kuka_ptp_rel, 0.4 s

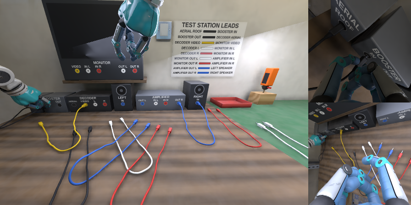R joints 103 34 -76 103 -108 60 56, 477 71 1084, 47 45 -75, -55 -52 -66, 0, tips 0 17 97, 15 0 123, 0 -16 71, -15 0 123. L joints 61 69 -74 64 -103 36 28, 641 549 868, 60 12 -79, 78 14 61, 0, tips 0 -17 97, 9 0 121, 0 16 71, -11 0 122. Torso joints 429. Base. Head 0 20. Camera 169 0 1063, 94 0 -34, 0 -100 0

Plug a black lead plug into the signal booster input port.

R: PTP_REL {A1 -0.01, A2 -0.02, A3 -0.01, A4 -0.06, A5 0.02, A6 -0.02, A7 -0.04}
L: PTP_REL {A1 0.07, A2 -0.39, A3 0.07, A4 -0.62, A5 0.23, A6 0.04, A7 -0.42}
